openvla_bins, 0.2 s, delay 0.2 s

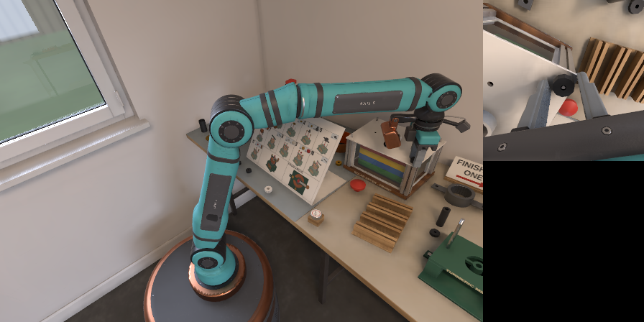R 550 -6 836, 15 78 61, -24 62 -74, 34. Base. Camera 754, -15 -78 -60

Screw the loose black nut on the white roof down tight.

128 128 128 140 188 175 40 128 128 128
